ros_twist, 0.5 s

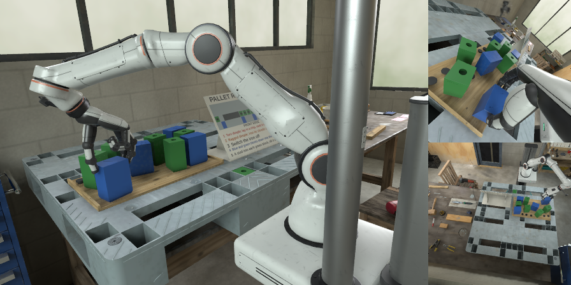R 612 289 1107, 0 0 -100, 18 -98 0, 85, tips 22 12 177, 34 119 178, 9 119 179, -14 57 94, -30 55 84. Base. Camera -249 589 1396, 73 -62 -28, -66 -75 -6

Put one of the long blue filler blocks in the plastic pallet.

twist: {linear: {x: -0.003, y: 0.001, z: 0.038}, angular: {x: 0.00, y: 0.00, z: 0.02}}
gripper: {position: 0.067}
thumb: {thumb_x: 0.003, thumb_y: 0.081, thumb_z: -0.010}
index: {index_x: -0.003, index_y: -0.031, index_z: -0.004}
middle: {middle_x: -0.002, middle_y: -0.032, middle_z: -0.009}
ring: {ring_x: 0.000, ring_y: 0.000, ring_z: -0.013}
little: {little_x: 0.001, little_y: 0.004, little_z: -0.013}
cmd_vel: {linear: {x: 0.000, y: 0.000}, angular: {z: 0.000}}
